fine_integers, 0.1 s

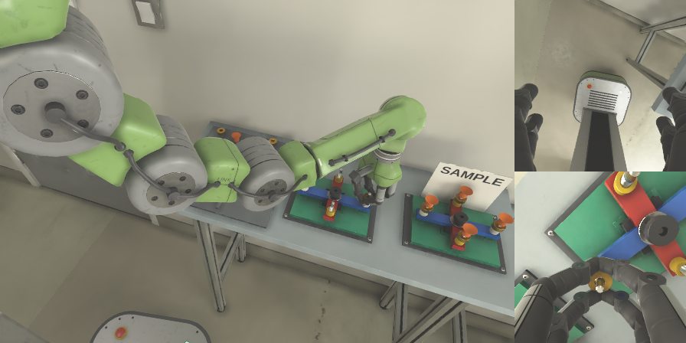R 385 -630 70, 1 -1 -100, 76 65 0, 0, tips 19 -5 146, 18 3 146, -18 4 146, -18 -2 145. L 416 94 168, 0 0 -100, 17 -98 0, 126, tips 18 74 147, 18 -74 147, -18 -74 147, -18 74 147. Base. Camera -157 -431 721, 67 10 -74, 15 -99 0
38525,-63006,7011,13144,28451,-57,0,1895,-453,14579,1842,271,14564,-1842,426,14602,-1842,-245,14541,41576,9367,16820,-31281,-2727,22,12610,1842,7400,14657,1842,-7407,14654,-1842,-7407,14654,-1842,7408,14653,0,0,0

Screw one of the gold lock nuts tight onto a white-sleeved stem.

38513,-62941,6990,19759,24363,-76,0,1815,553,14075,1842,-1086,13830,-1842,-1127,13780,-1842,1162,13835,41554,9364,16828,-31285,-2727,23,12610,1842,7400,14657,1842,-7408,14653,-1842,-7409,14653,-1842,7408,14653,-5,1,-1
